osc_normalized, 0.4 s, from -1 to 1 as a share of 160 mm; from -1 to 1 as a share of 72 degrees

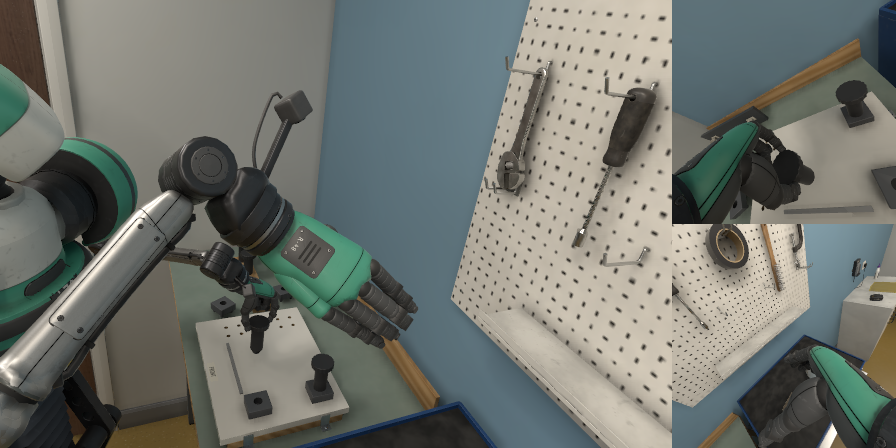R 535 -109 575, 34 66 -67, 82 -56 -13, 96, tips 15 -12 123, 21 106 124, 4 106 125, -13 107 122, -28 104 102. L 327 338 135, 0 -1 -100, -71 -71 1, 31, tips 15 -15 124, 15 -77 125, 7 -45 62, -10 -43 56, -22 -42 51. Base. Camera 510 -544 852, -3 90 -44, 99 8 11

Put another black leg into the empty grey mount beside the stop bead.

[0.000, 0.000, 0.000, 0.000, 0.000, 0.000, -1.00, 0.000, 0.000, 0.000, 0.000, 0.000, 0.000, 0.000, 0.000, 0.000, 0.000, 0.000, 0.000, 0.000, 0.000, 0.000, 0.146, -0.546, 0.029, 0.002, 0.004, -0.006, 0.67, 0.000, 0.000, 0.000, 0.000, 0.000, 0.000, 0.000, 0.000, 0.000, 0.000, 0.000, 0.000, 0.000, 0.000, 0.000, 0.000, 0.000, 0.000]
